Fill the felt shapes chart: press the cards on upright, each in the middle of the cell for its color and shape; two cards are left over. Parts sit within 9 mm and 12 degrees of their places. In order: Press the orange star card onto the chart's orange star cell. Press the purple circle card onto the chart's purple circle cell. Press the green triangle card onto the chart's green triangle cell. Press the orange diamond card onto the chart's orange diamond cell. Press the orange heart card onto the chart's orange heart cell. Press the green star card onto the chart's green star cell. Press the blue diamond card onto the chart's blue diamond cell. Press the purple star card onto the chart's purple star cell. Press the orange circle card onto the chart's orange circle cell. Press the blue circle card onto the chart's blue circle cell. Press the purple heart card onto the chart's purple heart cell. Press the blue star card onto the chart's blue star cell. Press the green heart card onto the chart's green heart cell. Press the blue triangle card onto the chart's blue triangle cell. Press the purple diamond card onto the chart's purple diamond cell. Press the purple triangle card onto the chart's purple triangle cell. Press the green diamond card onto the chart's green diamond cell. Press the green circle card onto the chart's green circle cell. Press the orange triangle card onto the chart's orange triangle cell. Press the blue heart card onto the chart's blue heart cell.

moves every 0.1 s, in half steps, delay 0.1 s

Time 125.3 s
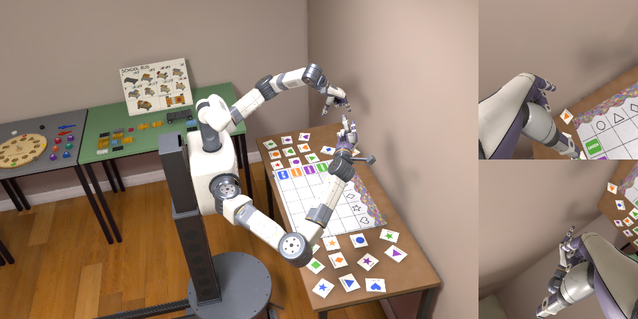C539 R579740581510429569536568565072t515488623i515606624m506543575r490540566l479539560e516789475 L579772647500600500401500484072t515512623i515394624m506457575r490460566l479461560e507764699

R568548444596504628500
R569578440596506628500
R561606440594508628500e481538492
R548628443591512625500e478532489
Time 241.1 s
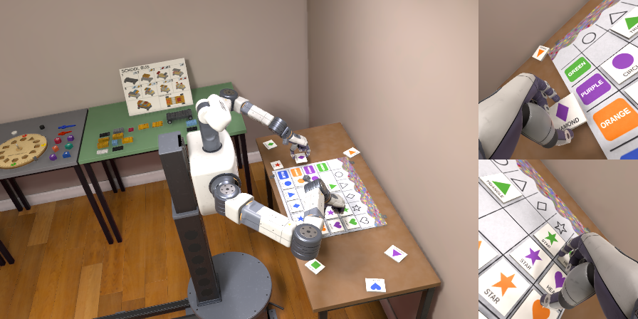C539 R565856574494600498591507540050t515502625i515591625m506543574r490540566l478539559e525793485 L542857678500600500400500490035t514488625i515421626m506457571r490460563l479460557e457796733

R575500431500490498500e476488472 L528502385500496500500e613532454
R577500431502490498500e482486480 L528502383
R577500431503490497500 L530500384500498500500
R577500431501490496500 L530500384500498500500
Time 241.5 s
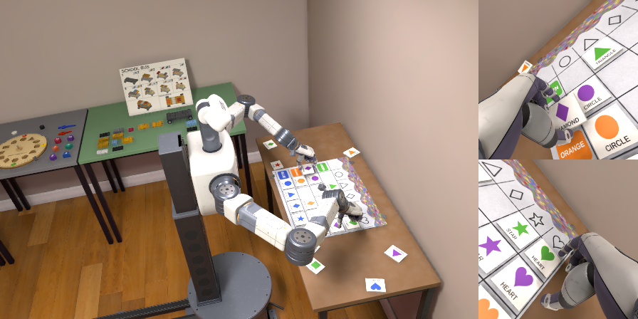C539 R580856561495600498588506547050t515502625i515591625m506543574r490540566l478539559e520791480 L548857656500600500401500488035t514488625i515421626m506457571r490460563l479460557e479803724

R575500431501490496500 L530498386e599524418
R575500431500490498500 L528500385500498500500e592520412
R577500431500490498500 L530502384500498500500e587516405
R577502431500490498500 L530506386500496500500e578518401
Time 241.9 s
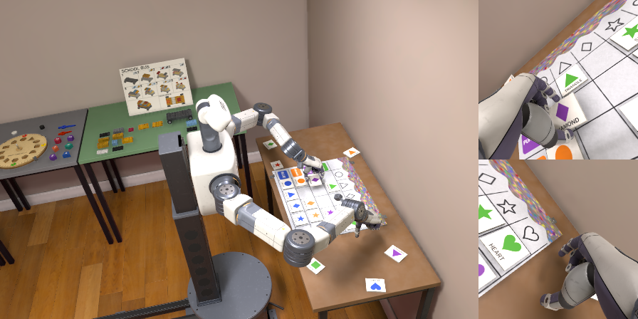C539 R595856547497600499585504552050t515502625i515591625m506543574r490540566l478539559e519790478 L554857633500600500401500487035t514488625i515421626m506457571r490460563l479460557e499808708

R577504431501490496500 L527508397e562516405
R575506431501490496500 L522510413e547512420
R565512439501490496500 L514518438500498500500
R557518449501490496500 L509524459
